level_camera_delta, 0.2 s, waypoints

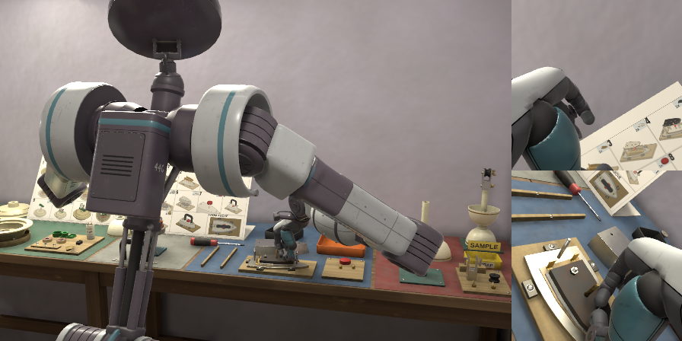R 99 642 1700, 2 100 -1, -35 2 94, 0, tips 24 45 134, 27 71 136, 9 54 93. L -215 335 2042, 9 93 35, -23 36 -90, 39, tips 22 -17 145, 22 -99 147, 9 -54 92. Base. Camera 677, 0 20 98, 100 0 0

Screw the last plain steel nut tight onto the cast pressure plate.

R500499502499472502500t500501499i501495499m500500500 L500500500500500500501t500500501i500501500m500500500 B500500500
